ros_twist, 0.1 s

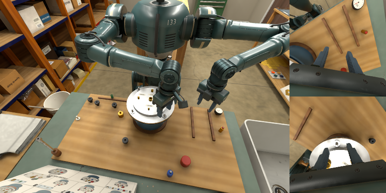R 413 74 200, -1 0 -100, 79 -61 0, 49. L 336 262 174, 0 0 -100, 65 76 0, 49. Base. Camera 774 51 676, -67 -12 -74, -16 99 -1

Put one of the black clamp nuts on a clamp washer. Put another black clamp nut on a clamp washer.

right_twist: {linear: {x: -0.016, y: -0.131, z: 0.127}, angular: {x: 0.01, y: -0.01, z: 0.60}}
right_gripper: {position: 0.049}
left_twist: {linear: {x: 0.041, y: -0.042, z: 0.030}, angular: {x: 0.00, y: 0.00, z: 0.00}}
left_gripper: {position: 0.049}
cmd_vel: {linear: {x: 0.000, y: 0.000}, angular: {z: 0.00}}
